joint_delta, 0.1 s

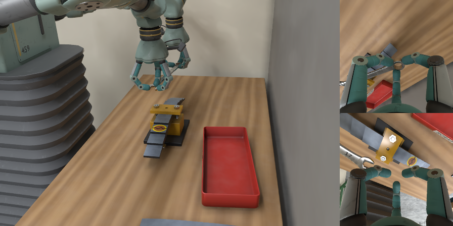R joints 107 5 -109 97 -100 85 -28, 445 44 1012, 1 0 -100, 1 -100 0, 27, tips 0 -21 133, 18 11 132, -18 11 132. L joints 85 53 -83 111 -136 120 94, 465 291 999, 1 8 -100, 22 97 8, 23, tips 0 22 132, 14 -8 130, -18 -10 130. Torso joints 411. Base. Camera 698 -824 1368, -21 87 -44, 98 21 -4

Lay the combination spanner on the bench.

R500500500501500500501501t500500500i500500500m500500500 L498537504537507491481485t500486491i489507491m515512488 B500500500
